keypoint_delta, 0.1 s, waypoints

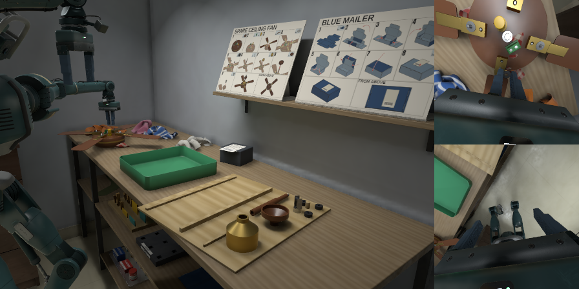R -374 54 864, 0 100 0, -8 0 -100, 110. L -613 358 1770, 1 100 0, -99 1 15, 16. Base. Camera 477, 0 26 96, 100 -1 0

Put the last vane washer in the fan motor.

R500499500 L514494502516500497484500503 B500500500
